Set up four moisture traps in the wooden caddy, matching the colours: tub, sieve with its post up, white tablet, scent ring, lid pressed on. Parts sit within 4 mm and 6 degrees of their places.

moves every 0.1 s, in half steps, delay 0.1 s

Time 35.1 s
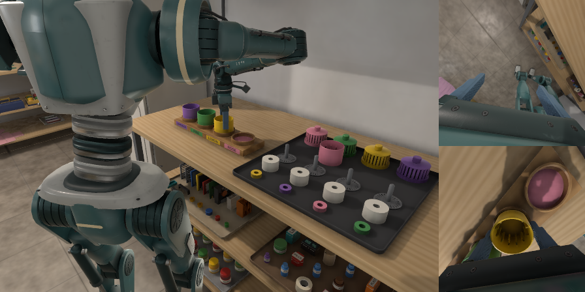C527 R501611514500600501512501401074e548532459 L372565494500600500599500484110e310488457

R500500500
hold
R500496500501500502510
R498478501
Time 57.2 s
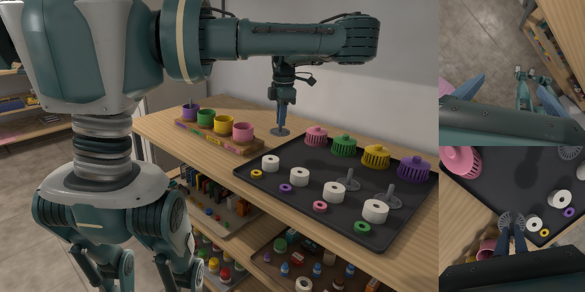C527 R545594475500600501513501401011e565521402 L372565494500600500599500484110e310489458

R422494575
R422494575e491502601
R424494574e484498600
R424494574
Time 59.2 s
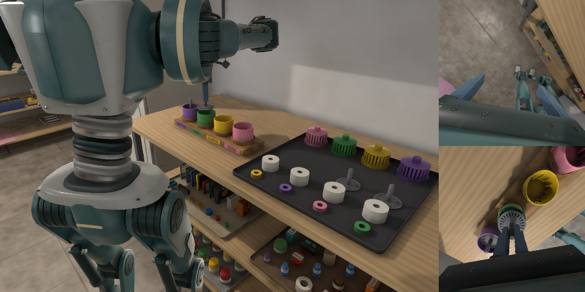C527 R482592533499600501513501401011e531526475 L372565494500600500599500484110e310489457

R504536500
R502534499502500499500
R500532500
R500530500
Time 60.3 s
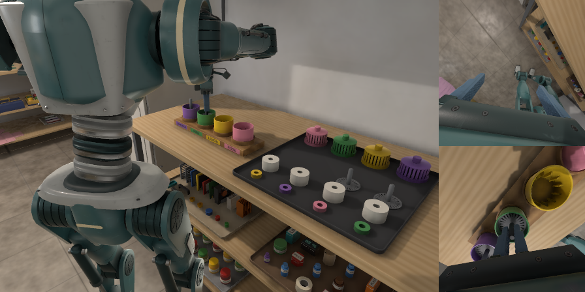C527 R483602533499600501513501401011e530531475 L372565494500600500599500484110e310489457

hold
R500500500500500500510
R500500500500500500509
hold
hold
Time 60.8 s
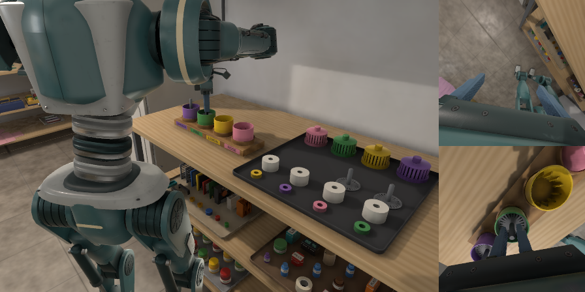C527 R483602533499600501513501401020e530531475 L372565494500600500599500484110e310489457

R500494500500500500510
R500476500
R506454495
R518436481
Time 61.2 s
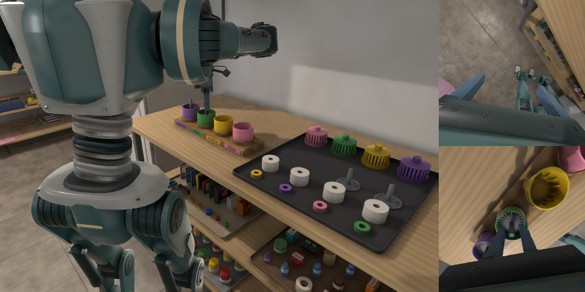C527 R483599533500600501513501401030e530530475 L372565494500600500599500484110e310489457

R538436463
R558462443
R572488430498500501504
R577504423
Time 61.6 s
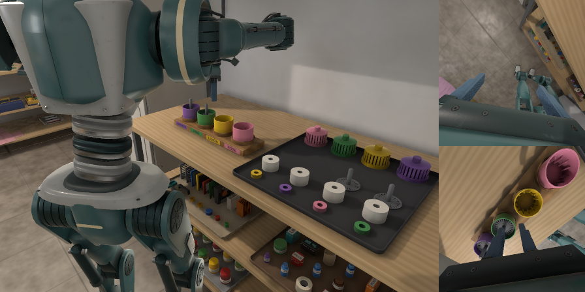C527 R493588523500600501513501401030e540524468 L372565494500600500599500484110e310489457

R579510423
R577514423
R577514423
R577516423
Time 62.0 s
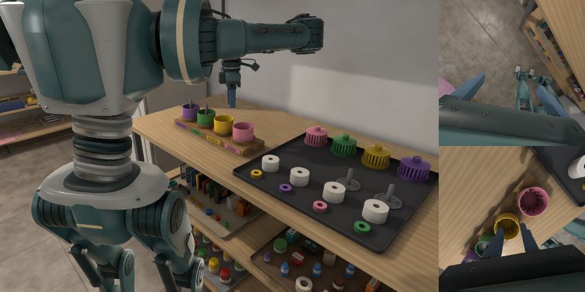C527 R510590507499600501513501401034e555524450 L372565494500600500599500484110e310489457

R576514426
R576514426
R577514423
R578514421
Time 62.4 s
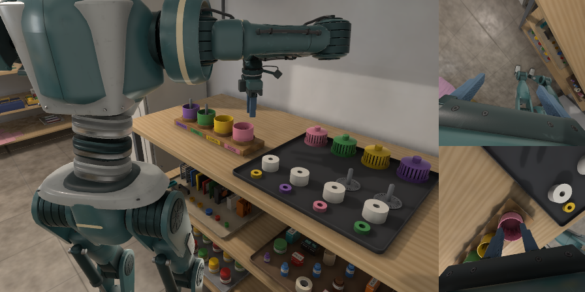C527 R527594491499600501513501401034e564524429 L372565494500600500599500484110e310489457

R577512423
R577514423
R576514426
R576512426
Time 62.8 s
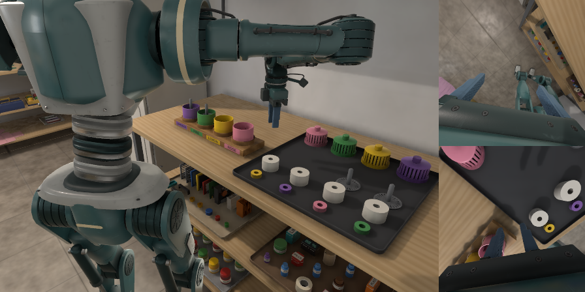C527 R543596475499600501513501401034e566522407 L372565494500600500599500484110e310489457

R577512423
R577514423e480494421 Le500500500
R577514423e479498428
R577514423
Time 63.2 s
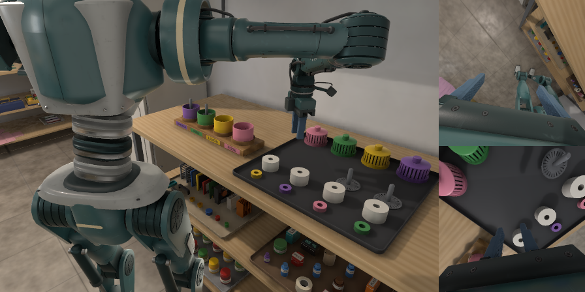C527 R560599459499600501513501401034e563520389 L372565494500600500599500484110e310489457

R575512424
R575512424
R575514424e481494463
R574516427e484500470
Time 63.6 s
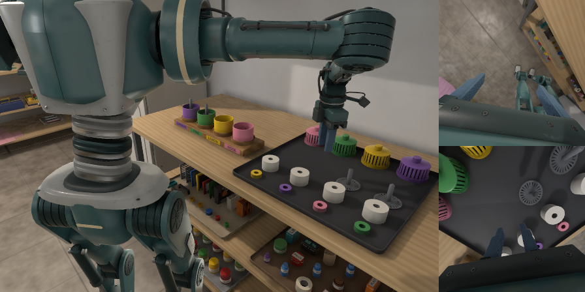C527 R577602443500600501513501401034e558518376 L372565494500600500599500484110e310489457

R567518435e488502479
R550520451e495504489
R532518468
R514510487
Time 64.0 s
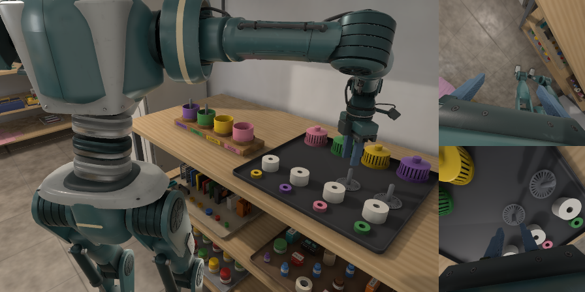C527 R590606430500600501513501401034e555518371 L372564494500600500599500484110e310489457

hold
hold
hold
R500500500
hold
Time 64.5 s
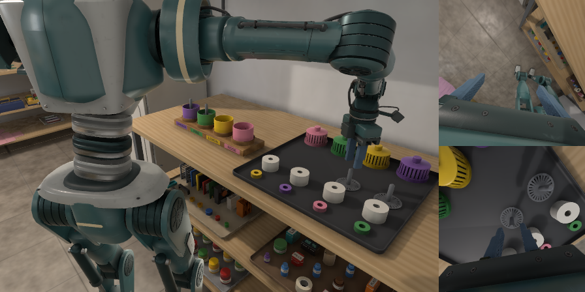C527 R591607429500600501513501401034e555518371 L372565494500600500599500484110e310488458

R500516500
R498538501
R498550501498500501500
R500548500
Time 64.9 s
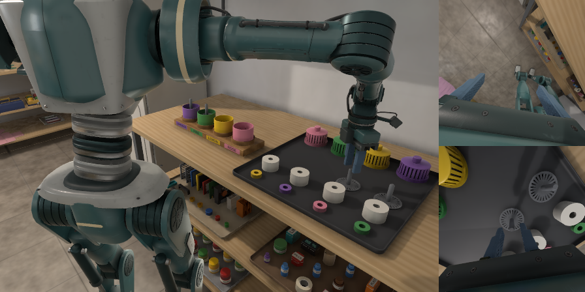C527 R591612430500600501513501401034e556519373 L372565494500600500599500484110e310488458

R500534500
hold
hold
R499498498500500500466
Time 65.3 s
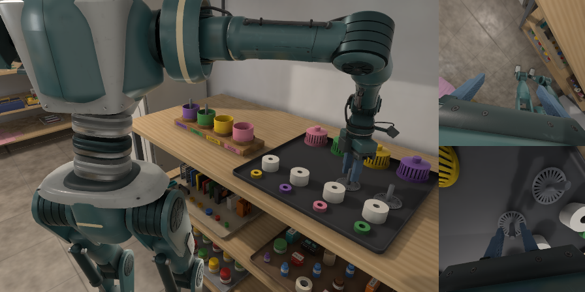C527 R591618430500600500513500401034e558519377 L372565494500600500599500484110e310488458

hold
R500500500
hold
hold
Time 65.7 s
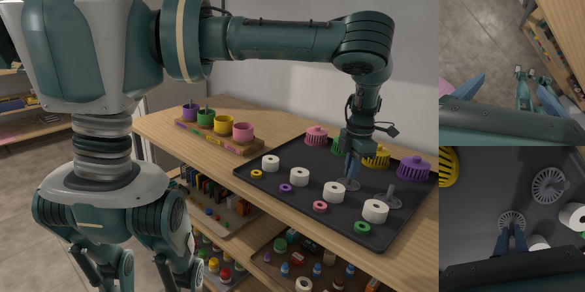C527 R591618429500600500513500401012e558519377 L372565494500600500599500484110e310488458

hold
hold
R499482503
R494460507
R472448526e489498481
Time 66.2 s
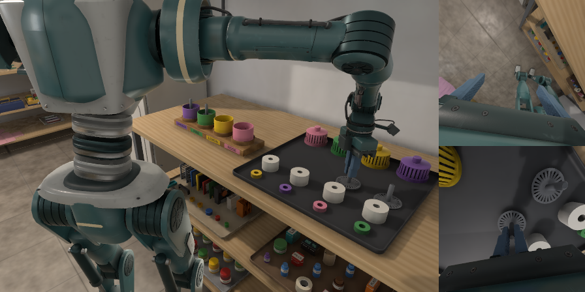C527 R590615430500600500513500401011e558519376 L372565494500600500599500484110e310488458

R449446547e493498490
R431454566e503498507
R425468571e512504521
R421476577
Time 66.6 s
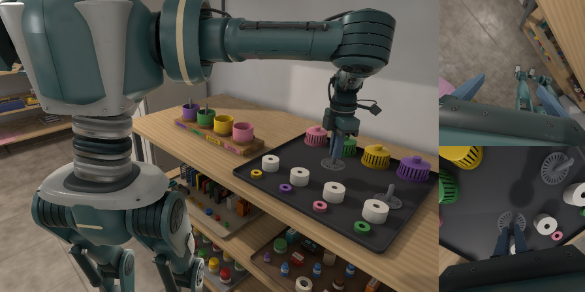C527 R579605440500600500513500401011e557518374 L372565494500600500599500484110e310489457

R421480577
R418484576
R417482579
R419482578
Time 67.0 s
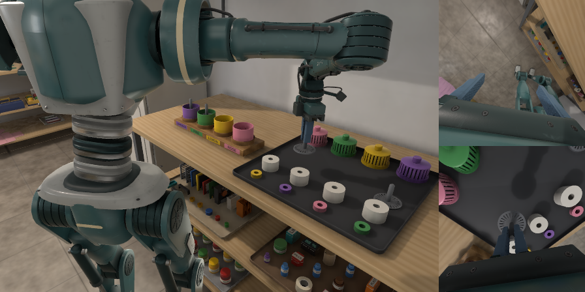C527 R561600457500600500513500401011e561519384 L372565494500600500599500484110e310489457

R421482577
R419482578
R419482578
R419482578
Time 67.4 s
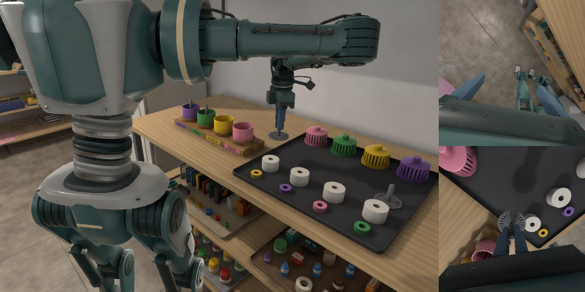C527 R543596473499600500513500401011e565522401 L372565494500600500599500484110e310489457

R419482578e499504604
R419482578e490500605
R419482578502500499500e482496607
R420484576
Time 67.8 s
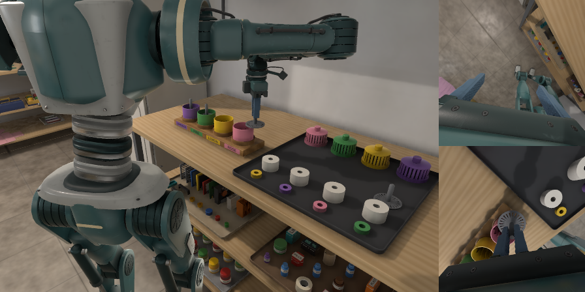C527 R526592490499600500513500401011e565523424 L372565494500600500599500484110e310489457

R420482576
R418486576
R422492575
R437506559
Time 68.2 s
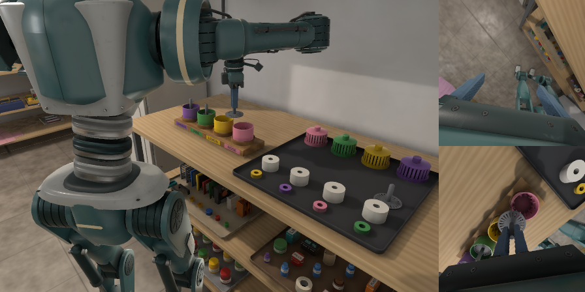C527 R508589506500600500513500401011e557523446 L372565494500600500599500484110e310489457

R455518540
R479516521
R494508507
R500502500
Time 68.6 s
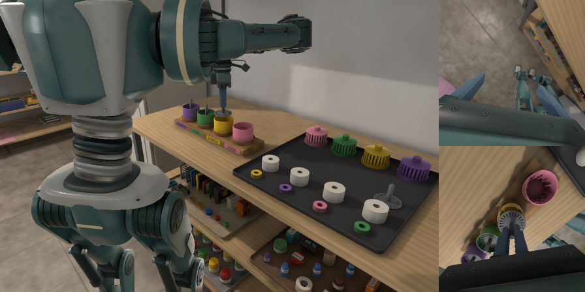C527 R500592513500600500513500401011e550524458 L372565494500600500599500484110e310489457

hold
hold
R502512499
R504526500
R504532500
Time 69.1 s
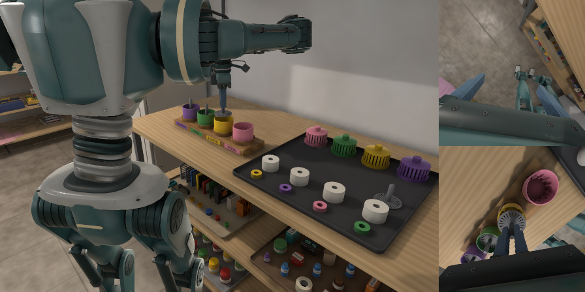C527 R500593513499600500513500401011e550525458 L372565494500600500599500484110e310489457

R502532499
R500532500
R500532500
R500520500
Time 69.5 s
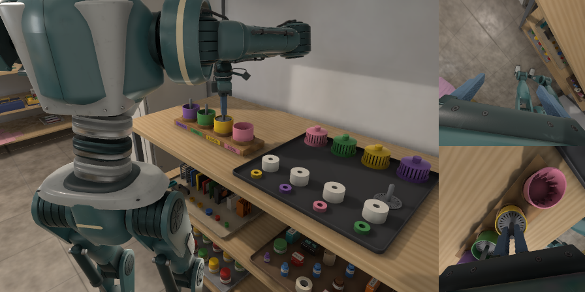C527 R500600513499600500513500401011e549528458 L372565494500600500599500484110e310489457

R502508499
hold
hold
R500504500500502500510
R500504500500502500509
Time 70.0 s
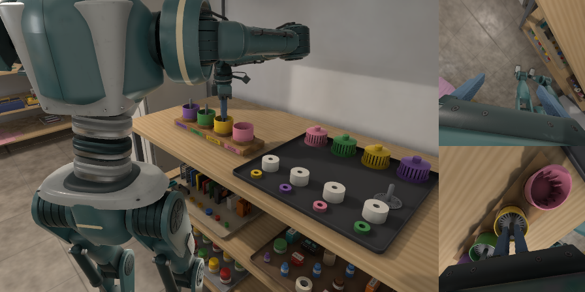C527 R500602513499600500513500401011e549529458 L372565494500600500599500484110e310489457

hold
hold
R500490500500500500510
R500470500
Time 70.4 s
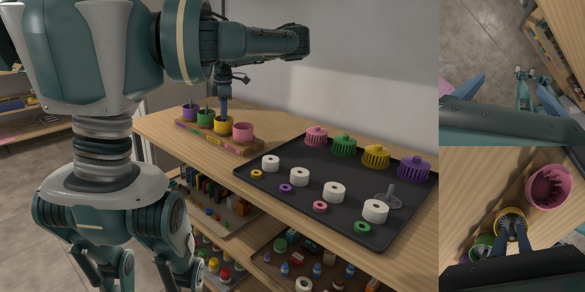C527 R500603513499600500512500401020e549529458 L372565494500600500599500484110e310489457

R506450495
R521434479e524462471
R540436462e535464451
R560462442
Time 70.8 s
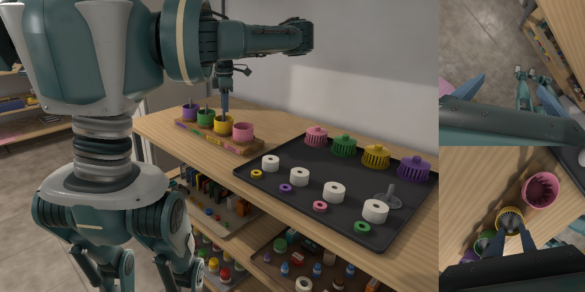C527 R502593511499600501512501401030e552524455 L372565494500600500599500484110e310489457

R573488428500500500504
R577506423
R577512423
R579514423
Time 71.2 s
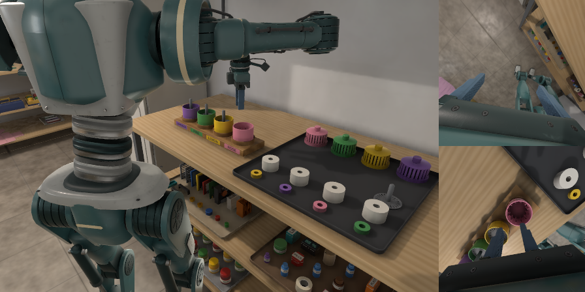C527 R517589498499600501512501401034e561522437 L372565494500600500599500484110e310489457

R577514423
R577514423
R576514426
R577514423
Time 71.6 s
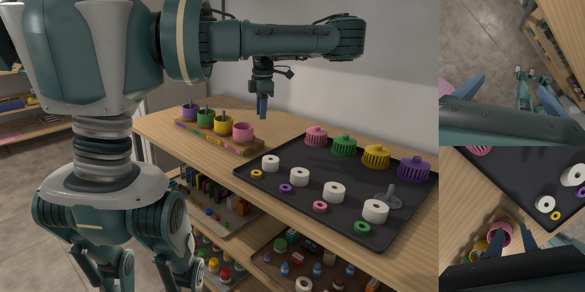C527 R534592481499600501512501401034e566522414 L372565494500600500599500484110e310489457

R577512423
R577512423
R579514423
R577514423e478496427
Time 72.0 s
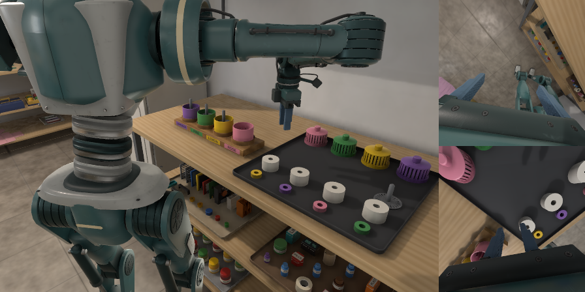C527 R551594465500600501512501401034e564521392 L372565494500600500599500484110e310489457

R577514423e476500432
R578512425e474498442
R576512426e475494450
R577514423e478498455
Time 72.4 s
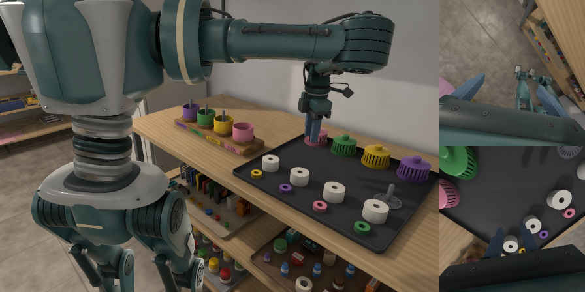C527 R568597449500600501512501401034e558519377 L372564494500600500599500484110e310489457

R577514423
R577514423
R576514422
R577512423e492504488
